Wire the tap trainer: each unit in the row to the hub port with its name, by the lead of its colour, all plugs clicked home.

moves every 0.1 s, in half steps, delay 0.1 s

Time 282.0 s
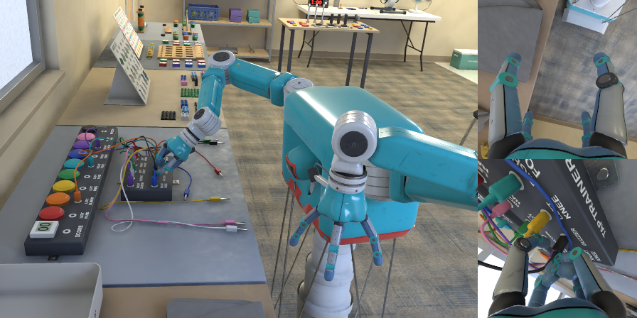C524 R449664585433571479530500405027t500476620i488500596m500517623r518500575e494600664 L552620427500600500530500595126t500573623i573500623m500427623r427500623e622582416

Rt500494498
Rt500495498m500499500
Rt500497498
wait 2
R526470506t500497500
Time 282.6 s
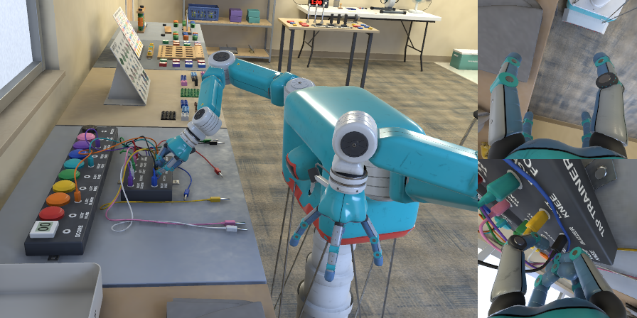C524 R450664585433571479530500405025t500475615i488500596m500514623r518500575e493600663 L552620427500600500530500595126t500573623i573500623m500427623r427500623e622582416

R552444508500502500500t500497500
R556438505502508493500t500499499
R541448502503516485500
R526462499505524478500
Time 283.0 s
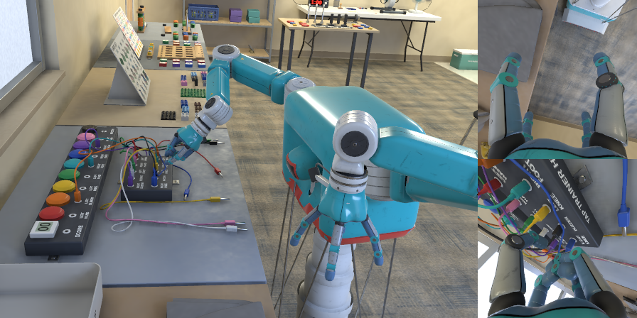C524 R459654586434573483526500403028t500473615i488500596m500515623r518500575e496595665 L552620427500600500530500596126t500573623i573500623m500427623r427500623e622582416

R514474498504526473500
R509480498502526475500
R508480501502528475500e486478475
R508480501499528474500e491478477
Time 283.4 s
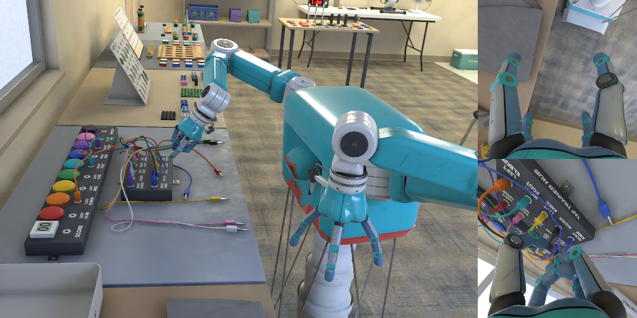C524 R462649587447584496507500400028t500473614i488500596m500515623r518500575e493589660 L552620427500600500530500595126t500573623i573500623m500427623r427500623e622582416

R507482502498528473500e493484482
R508486504496528474500e494492487
R508486506496526474500e497492490
R509492508495526475500
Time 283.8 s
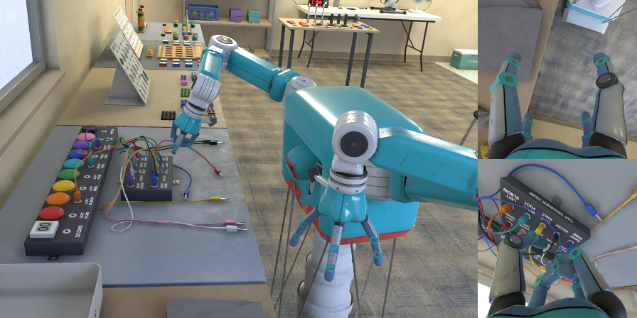C524 R464646587464593505486500401028t500473614i488500596m500515623r518500575e492585656 L552620427500600500530500596126t500573623i573500623m500427623r427500623e622582416

R511498509492528475500
R509506511492528475500
R506508510492526475500
R503510510491526477500
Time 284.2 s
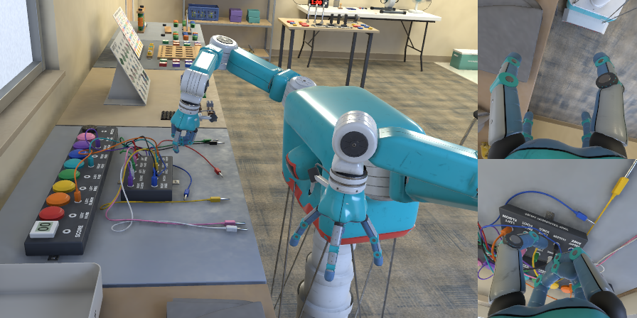C524 R466647589483598506466500406028t500473614i488500596m500515623r518500575e492585656 L552620427500600500530500595126t500573623i573500623m500427623r427500623e622582416

R503512510488528476500
R505512512486528478500
R505512512486526480500
R503514510486526480500
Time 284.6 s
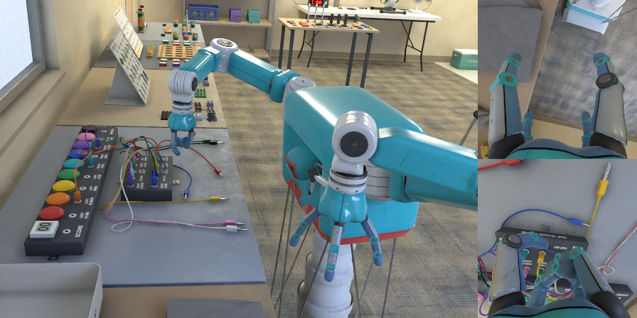C524 R467650591501600499448500415028t500473614i488500596m500515623r518500575e493588659 L552620427500600500530500596126t500573623i573500623m500427623r427500623e622582416

R502514509485528479500
R503514510483528480500
R503514510482526481500
R503514510480526483500
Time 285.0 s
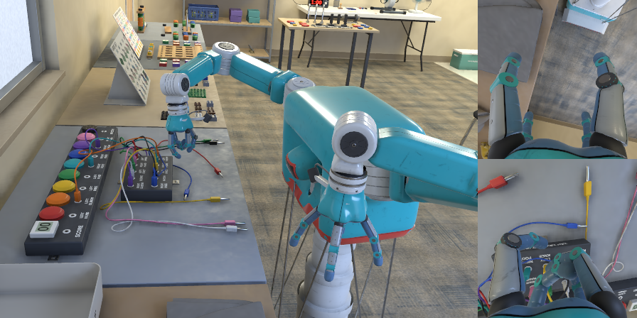C524 R468653593515598486431500427028t500473614i488500596m500515623r518500575e495592663 L552620427500600500530500596126t500573623i573500623m500427623r427500623e622582416

R503514510480526483500
R503514510480528486500
R505514509478528487500e525506526
R505516509478528487500
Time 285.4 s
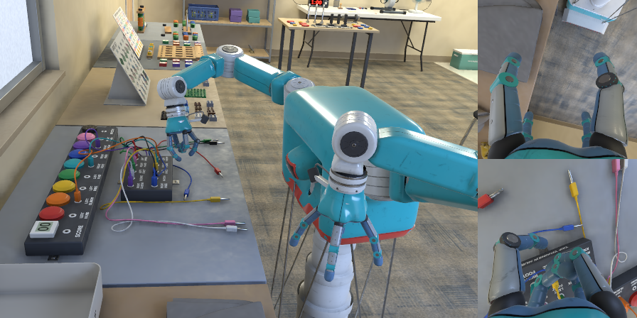C524 R468656595522592468418500443028t500473614i488500596m500515623r518500575e499595669 L552620427500600500530500596126t500573623i573500623m500427623r427500623e622582416

R505516509477526488500
R505516509475526489500
R506516508475526489500
R505518506477528491500
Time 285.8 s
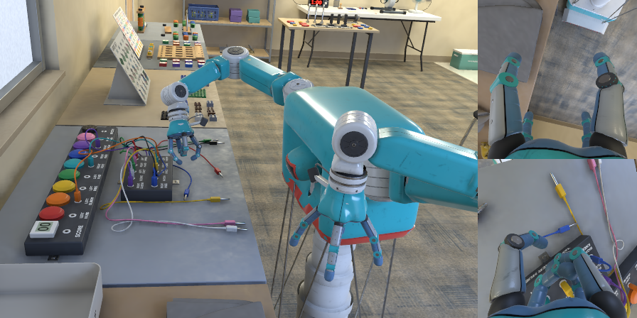C524 R469660596522583449408500460028t500472614i488500596m500515623r518500575e504597675 L552620427500600500530500596126t500573623i573500623m500427623r427500623e622582416

R507522505476526494500
R507530502479522494500
R506536498483518496500
R505528496
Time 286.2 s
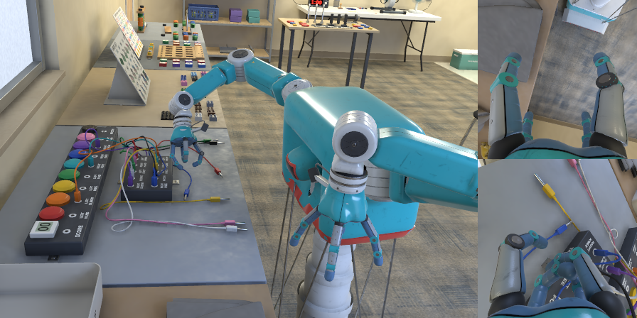C524 R470666596516573433402500478028t500473614i488500596m500515623r518500575e510600680 L552620427500600500530500595126t500573623i573500623m500427623r427500623e622582416

R503512497497502500500
R503502497
R502500499
hold
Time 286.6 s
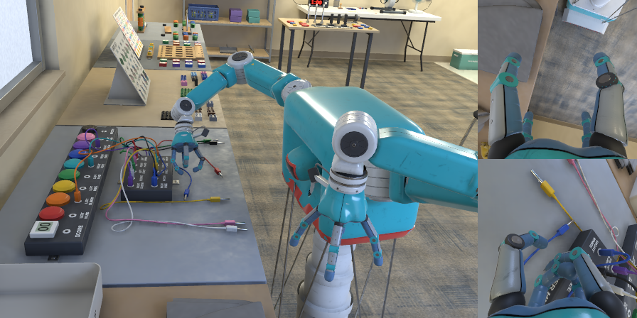C524 R471669595514571431402500480028t500473614i488500596m500515623r518500575e510603680 L552620427500600500530500595126t500573623i573500623m500427623r427500623e622582416

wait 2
Rt500501498
Rt500510499
Rt500510500
Rt500508501
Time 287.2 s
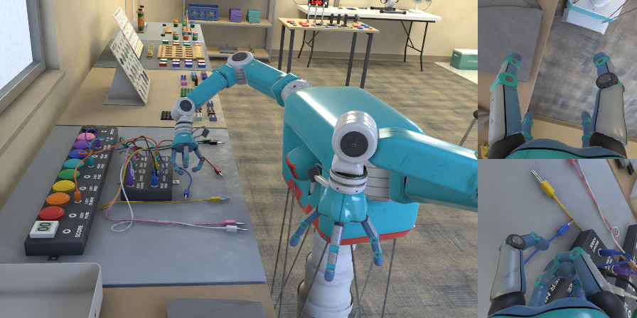C524 R471669595514571431402500480023t500478613i488500596m500515623r518500575e510603680 L552620427500600500530500596126t500573623i573500623m500427623r427500623e622582416

Rt500503501
Rt500501502
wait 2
Rt500499501
Rt500499501
hold
Rt500499501
Rt500492502
Rt500492502
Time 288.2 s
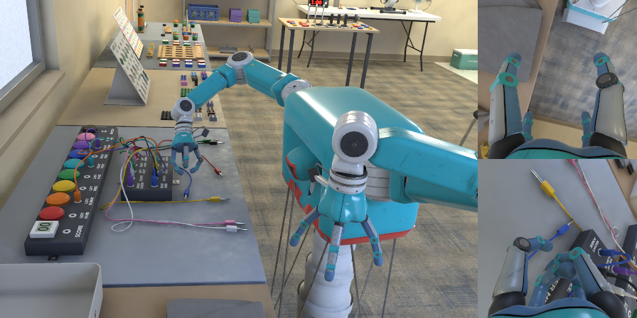C524 R471669595514571431402500480019t500482617i488500596m500515623r518500575e510603680 L552620427500600500530500596126t500573623i573500623m500427623r427500623e622582416

Rt500493501
hold
Rt500498501
hold
Rt500499501
Rt500499501
Rt500498501
Rt500498501
Rt500498501
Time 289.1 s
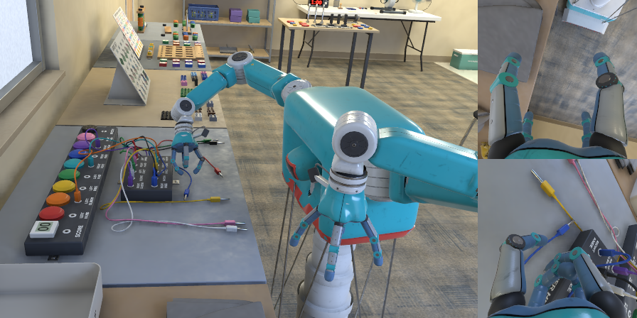C524 R471669595514571431402500480032t500469622i488500596m500515623r518500575e510603680 L552620427500600500530500596126t500573623i573500623m500427623r427500623e622582416

Rt500498502
hold
Rt500506501
hold
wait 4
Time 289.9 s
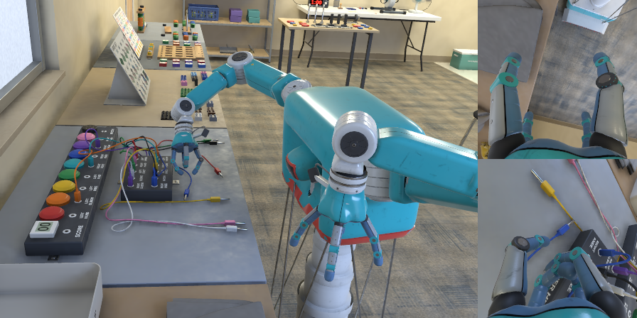C524 R471669595514571431402500480025t500476623i488500596m500515623r518500575e510603680 L552620427500600500530500596126t500573623i573500623m500427623r427500623e622582416

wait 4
R506508474500514500500
R511518448501528502500
R514520436500534503500
R512518440498534501500e475492479
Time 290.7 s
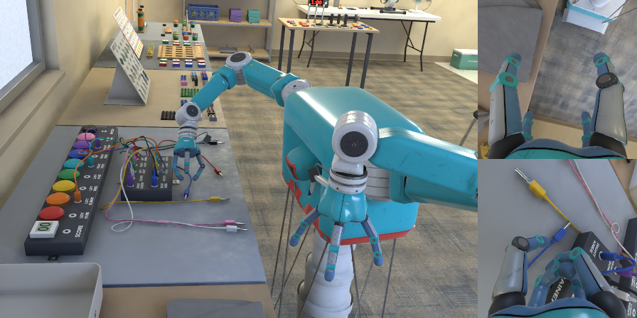C524 R472672588505571430400500493025t500476623i488500596m500515623r518500575e509603679 L552620427500600500530500596126t500573623i573500623m500427623r427500623e622582416

R507516462497520500500e479494484
R504516486
R503516500500502500500
R500512503
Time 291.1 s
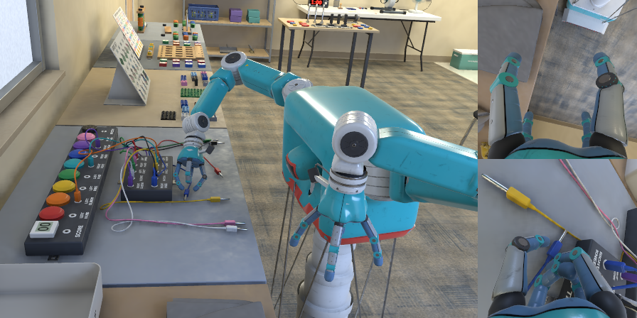C524 R473676582496570429400500505025t500476623i488500596m500515623r518500575e505603676 L552620427500600500530500595126t500573623i573500623m500427623r427500623e622582416

R501510502
R500508500
hold
hold
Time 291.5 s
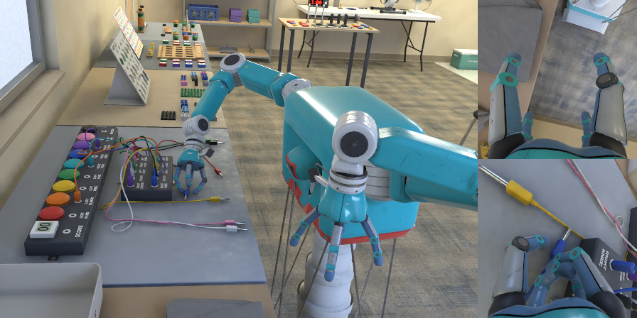C524 R473678582496570429400500506025t500476623i488500596m500515623r518500575e505604676 L552620427500600500530500595126t500573623i573500623m500427623r427500623e622582416

hold
Rt500514501m500484493
R501498502t500515501m500484492
Rt500517499m500484492
Rt500521493m500484490
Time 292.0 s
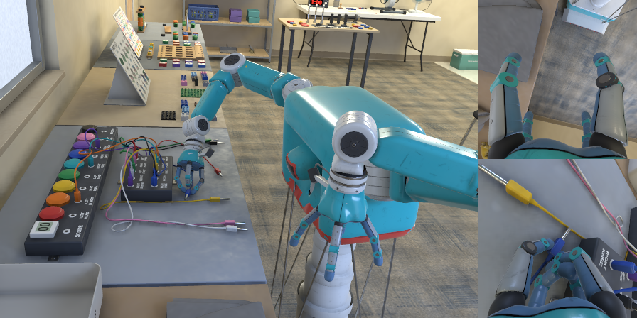C524 R473678582496570429400500506009t500484625i488500596m500506620r518500575e505604676 L552620427500600500530500596126t500573623i573500623m500427623r427500623e622582416

Rt500527486m500484488
Rt500529484
Rt500529483
R500500500t500529483
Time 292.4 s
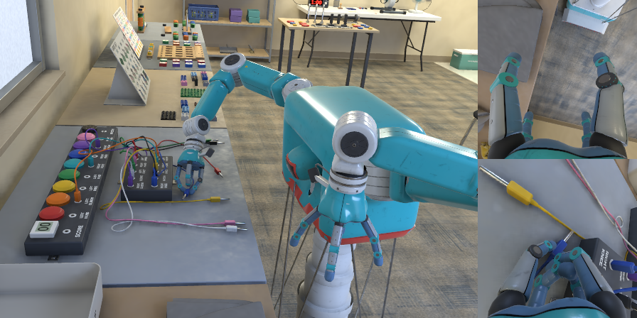C524 R473678582496570429400500506007t500489626i488500596m500510621r518500575e505604676 L552620427500600500530500596126t500573623i573500623m500427623r427500623e622582416

Rt500525485
hold
hold
R500466500
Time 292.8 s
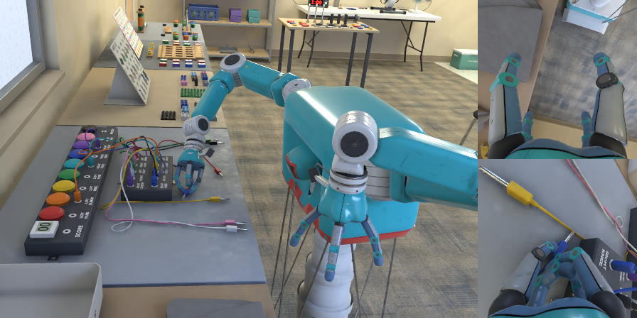C524 R473678582496570429400500506007t500491626i488500596m500512622r518500575e505604676 L552620427500600500530500596126t500573623i573500623m500427623r427500623e622582416

R500430500503498500500
R499402498513494500500
R499396498521488498500
R488404502527484498500
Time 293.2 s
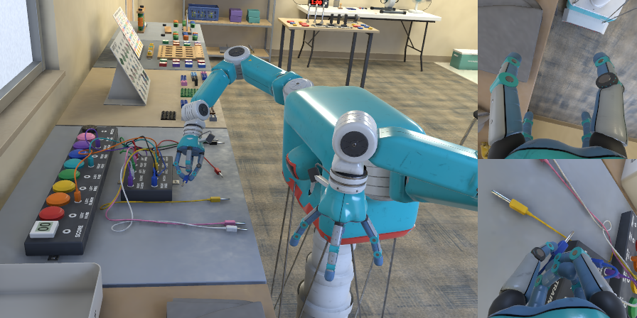C524 R473663582498575434400500503007t500491626i488500596m500512622r518500575e507598677 L552620427500600500530500596126t500573623i573500623m500427623r427500623e622582416

R477420509530482498500
R460438515531480500500e469466463
R449452520533480501500
R441466524534482503500
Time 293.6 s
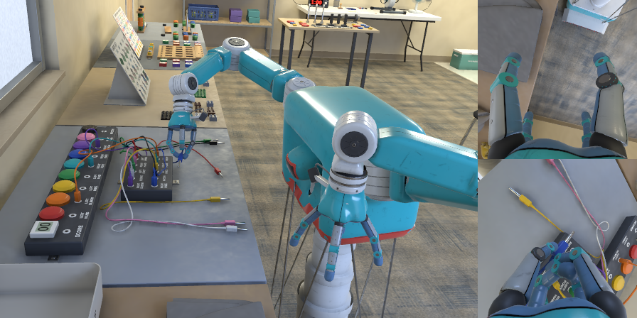C524 R467648585506587452401500489007t500492626i488500596m500513622r518500575e503589672 L552620427500600500530500595126t500573623i573500623m500427623r427500623e622582416

R437476527534482503500
R435482529534482503500
R435484529534482503500
R435484529534480506500
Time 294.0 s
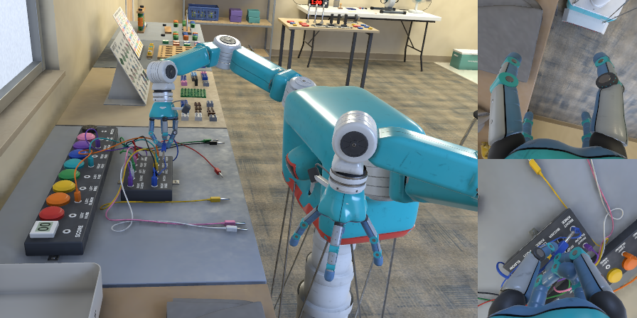C524 R453644591509597476403502475007t500492626i488500596m500513622r518500575e495586661 L552620427500600500530500596126t500573623i573500623m500427623r427500623e622582416

R435482529534480506500
R437484527534482506500
R437484527533482508500
R437484527532482510500e478488443
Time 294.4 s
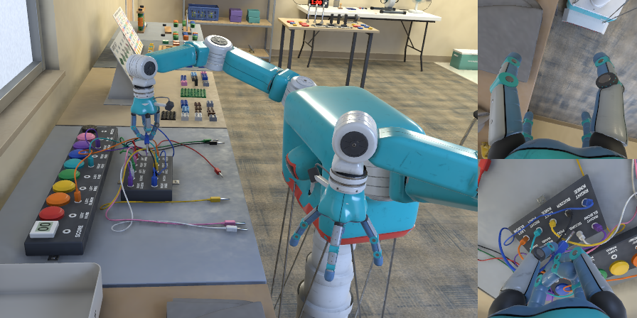C524 R438641597506600501407506463007t500492626i488500596m500513622r518500575e488585649 L552620427500600500530500596126t500573623i573500623m500427623r427500623e622582416

R437484530532482510500
R437484530533482511500
R437486530533482511500
R437486527532482513500
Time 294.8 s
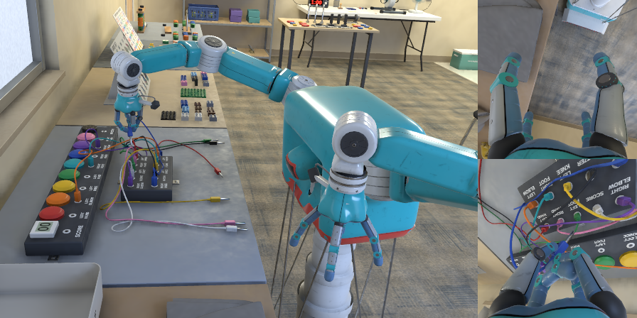C524 R424638604496597525413509452007t500492626i488500596m500513622r518500575e484583637 L552620427500600500530500596126t500573623i573500623m500427623r427500623e622582416

R437486527532482513500
R437486530531482515500
R437486530531482515500
R435488532530484517500
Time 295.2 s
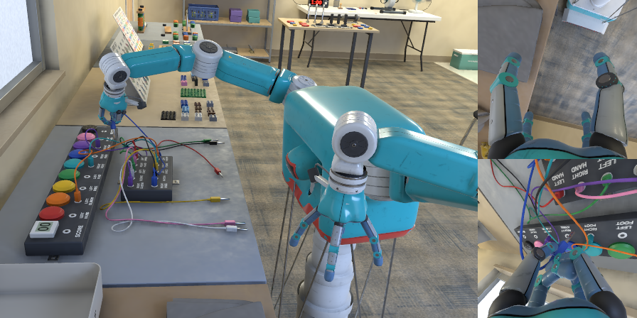C524 R409635610482588545419513443007t500492626i488500596m500513622r518500575e481585625 L552620427500600500530500596126t500573623i573500623m500427623r427500623e622582416

R437498530530484517500
R442530528527484516500
R453562525523486515500
R473582515515492511500e491548489
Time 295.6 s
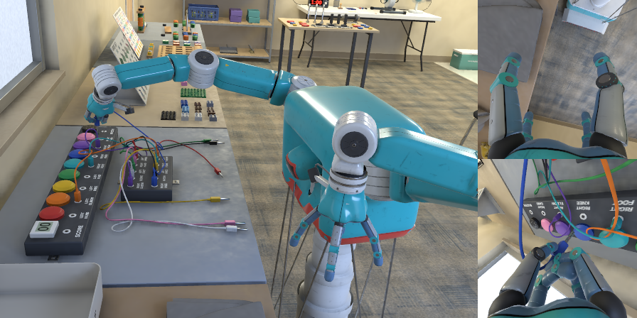C524 R396638616467574558424516437007t500492626i488500596m500513622r518500575e479590617 L552620427500600500530500596126t500573623i573500623m500427623r427500623e622582416

R493580504e494540492
R507554496501498502500
R513528494
R510512497
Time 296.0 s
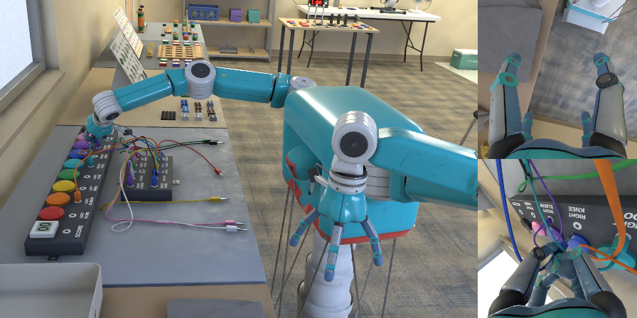C524 R394653617462570561426516435007t500492626i488500596m500513622r518500575e477599616 L552620427500600500530500596126t500573623i573500623m500427623r427500623e622582416

R509506498
hold
hold
hold
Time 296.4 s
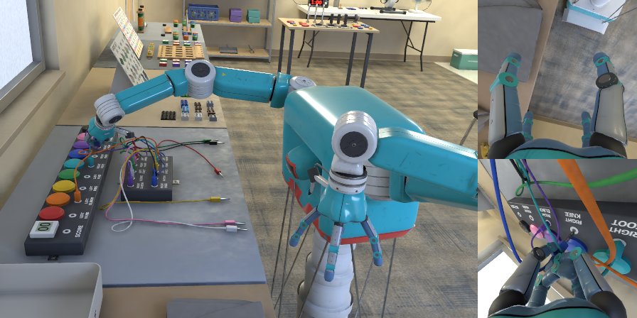C524 R395654616462570560426516435007t500492626i488500596m500513622r518500575e478599617 L552620427500600500530500596126t500573623i573500623m500427623r427500623e622582416

hold
R498502504498500504500
R494508508497500505500
R492510509
R492510506
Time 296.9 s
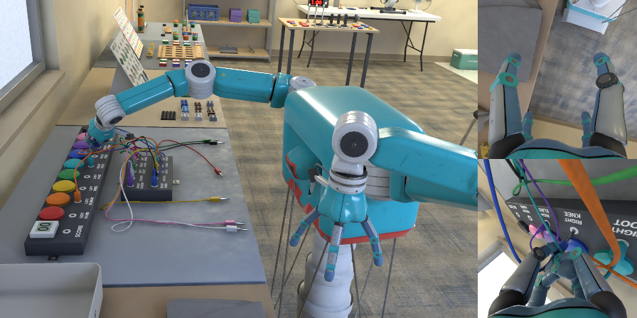C524 R394656617461570559425513435007t500492626i488500596m500513622r518500575e477599618 L552620427500600500530500595126t500573623i573500623m500427623r427500623e622582416

R493508504
R495508504
R498508501
R503510500
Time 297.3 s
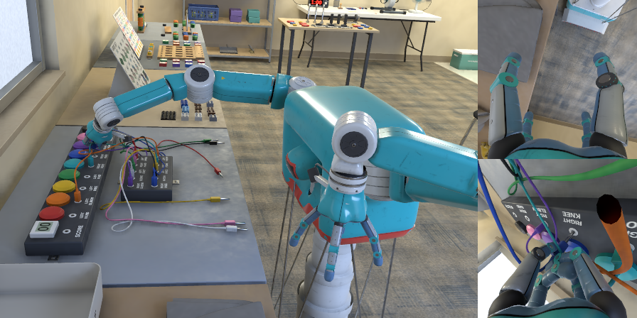C524 R393658618461570559425513435007t500492626i488500596m500513622r518500575e477602617 L552620427500600500530500595126t500573623i573500623m500427623r427500623e622582416

R503508500
R503504500
hold
hold
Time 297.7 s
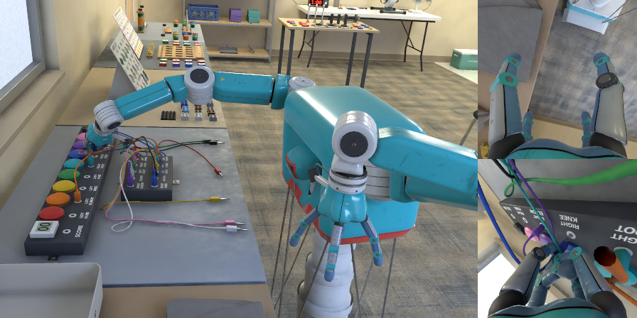C524 R393660618461570559425513435007t500492626i488500596m500513622r518500575e477603616 L552620427500600500530500596126t500573623i573500623m500427623r427500623e622582416

hold
R503504500
R504508499
R501512502
R495512504
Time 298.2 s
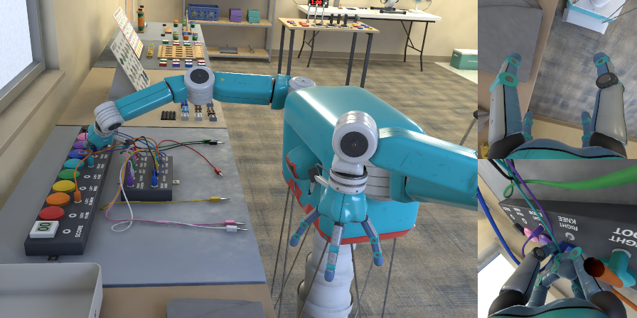C524 R393661618461570559425513435007t500492626i488500596m500513622r518500575e477604617 L552620427500600500530500596126t500573623i573500623m500427623r427500623e622582416

R495514504
R498512501
R503518500500500500500
R509520498
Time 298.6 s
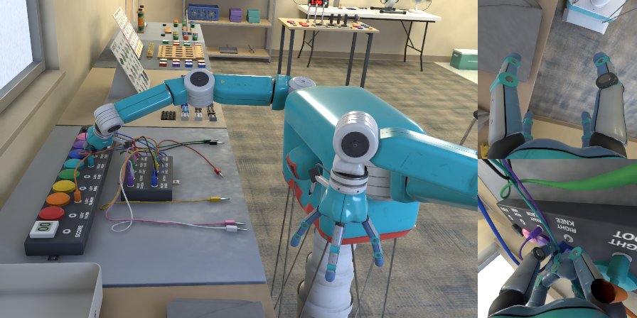C524 R393663618460570560425513435007t500492626i488500596m500512621r518500575e477606615 L552620427500600500530500596126t500573623i573500623m500427623r427500623e622582416

R509522498
R504520499
R500524500
R497526503
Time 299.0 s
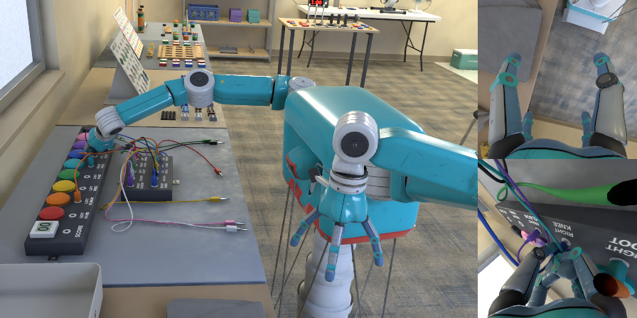C524 R393664618460570560425512435007t500492626i488500596m500513622r518500575e477606616 L552620427500600500530500596126t500573623i573500623m500427623r427500623e622582416

R498524501
R501526502
R501528502
R503524500
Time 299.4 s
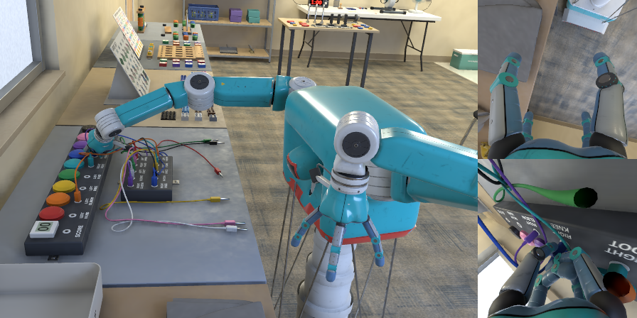C524 R393666618460569560425512435007t500492626i488500596m500512621r518500575e477608615 L553620426500600500530500596126t500573623i573500623m500427623r427500623e622582416

R503514500
R501504502
R501504502
hold
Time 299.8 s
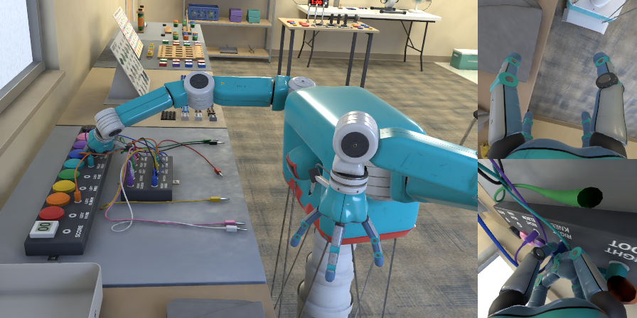C524 R393665618460570559425512435007t500492626i488500596m500512621r518500575e477607616 L552620427500600500530500595126t500573623i573500623m500427623r427500623e622582416

hold
Rt500482505m500505500
Rt500484501m500508500
Rt500484501m500510501
Rt500483500m500509502
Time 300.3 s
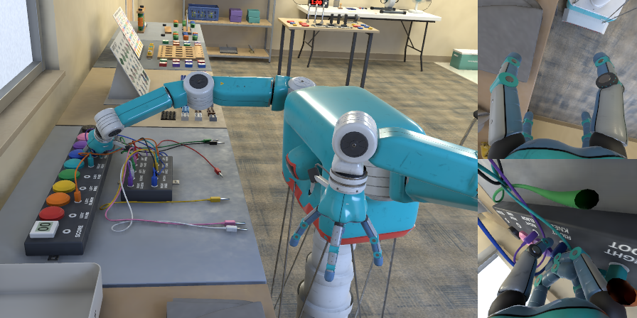C524 R393666618461570559425513435023t500480628i488500596m500517621r518500575e477608616 L552620427500600500530500596126t500573623i573500623m500427623r427500623e622582416

Rt500486499m500500502
Rt500494499m500495501
R502498499t500501498
Rt500505498m500495500
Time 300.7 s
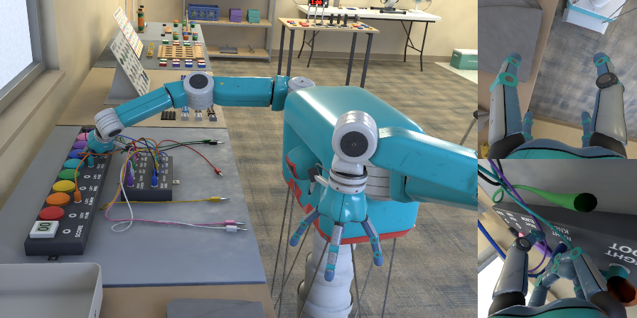C524 R393666618461570559425513435038t500467627i488500596m500519623r518500575e477608616 L552620427500600500530500595126t500573623i573500623m500427623r427500623e622582416

Rt500506497
Rt500506497
Rt500506497m500498500
Rt500505497
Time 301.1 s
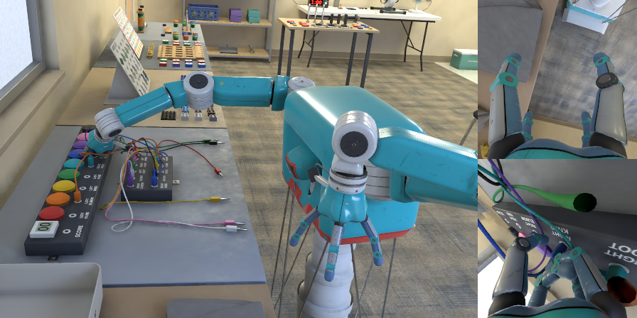C524 R393666618461570559425513435028t500474624i488500596m500516623r518500575e477608616 L552620427500600500530500595126t500573623i573500623m500427623r427500623e622582416

R503494495m500497499
R511472473m500497498
R521444448500500500500m500496498e502452490
R528418437497496497500t500499501m500499500
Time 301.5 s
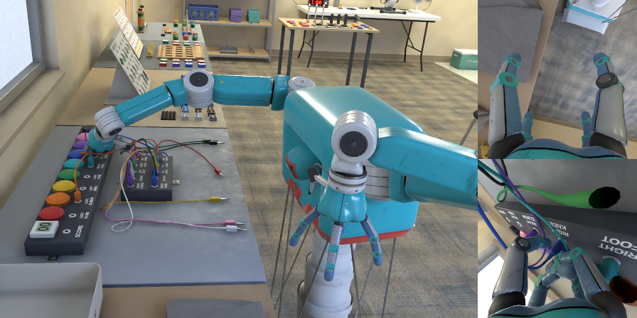C524 R394663614461570559425513435021t500478621i488500596m500513622r518500575e477606616 L552620427500600500530500595126t500573623i573500623m500427623r427500623e622582416

R530410449493492495500t500498501m500502501
R536420477485486489500
R545438509480480483500
R548466535476478481500
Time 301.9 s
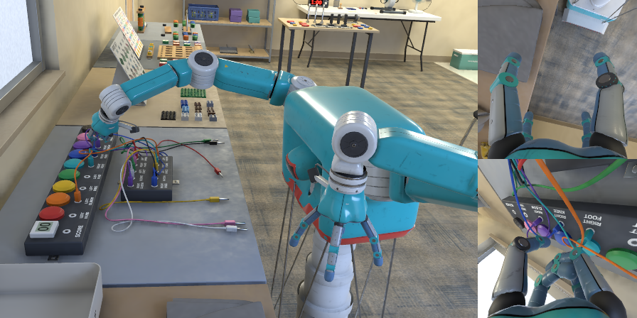C524 R402647606461577551431512428024t500477622i488500596m500514623r518500575e479592620 L552620427500600500530500596126t500573623i573500623m500427623r427500623e622582416

R547490546476478478500
R544504552478478477500e533482588
R544508555479476476500e533494582
R544510555481476477500e535498575
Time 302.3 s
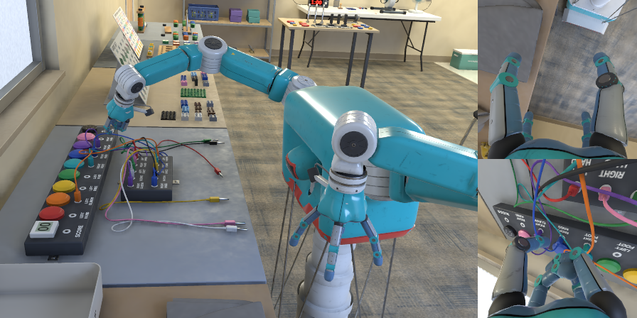C524 R411645616468589531446510416024t500477622i488500596m500515623r518500575e484584640 L552620427500600500530500596126t500573623i573500623m500427623r427500623e622582416

R542512556482478476500e532508565
R541508554482478473500e531508555
R542510553484478472500
R542510553487478472500
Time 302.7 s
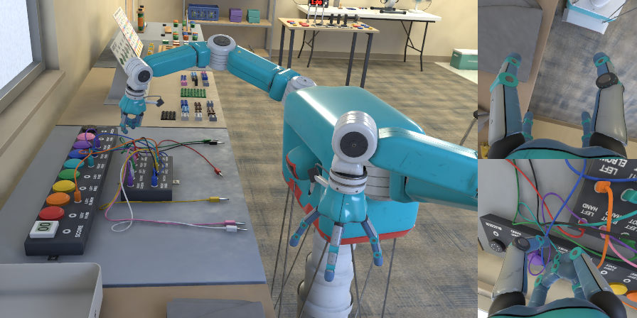C524 R420648627482597514463507407024t500477622i488500596m500515623r518500575e491585655 L552620427500600500530500595126t500573623i573500623m500427623r427500623e622582416

R544512555487478472500
R541512554488478471500
R542512553490478469500
R542512553490478469500
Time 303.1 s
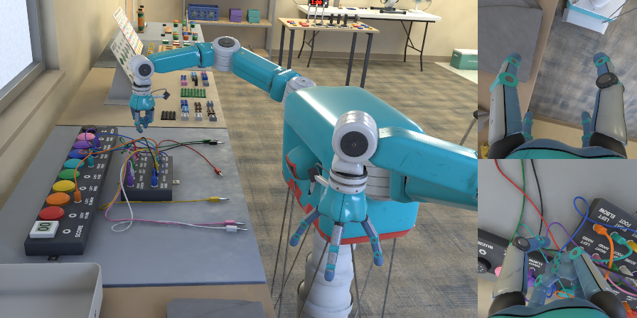C524 R429651639502600504480505402024t500477622i488500596m500515623r518500575e495588662 L552620427500600500530500596126t500573623i573500623m500427623r427500623e622582416

R541512552493478470500
R541512552494478468500
R543512550495478470500
R544512552497478469500
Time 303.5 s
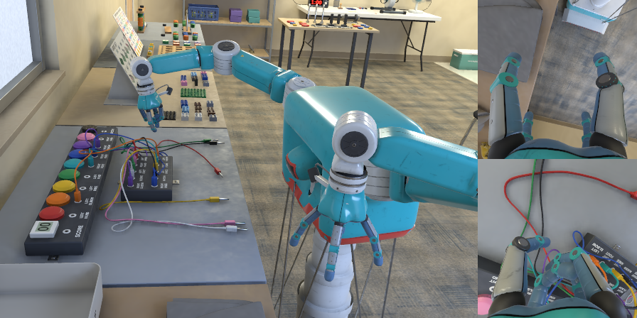C524 R439654650524597501496502400024t500477622i488500596m500515623r518500575e496591664 L552620427500600500530500596126t500573623i573500623m500427623r427500623e622582416

R542514553498478467500
R543514550500478469500e491512492
R541514549503478469500
R543512550504478468500
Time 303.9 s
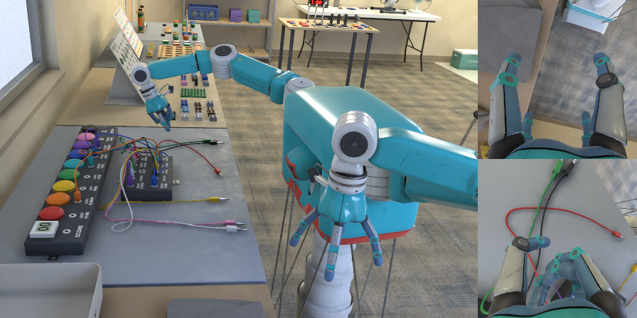C524 R448657661546589506513500401024t500477622i488500596m500515623r518500575e495595664 L552620427500600500530500596126t500573623i573500623m500427623r427500623e622582416

R544516552505478469500
R551522557507478471500
R556526560508480472500
R554536554506486479500
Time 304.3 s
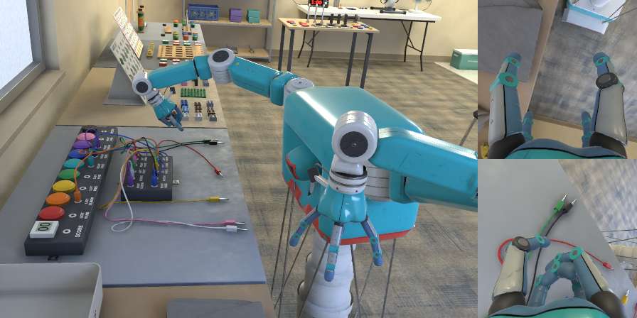C524 R458661673562576519529500404024t500477622i488500596m500515623r518500575e494599664 L552620427500600500530500596126t500573623i573500623m500427623r427500623e622582416

R545542541
R528530524500498497500
R513512510
R504502502
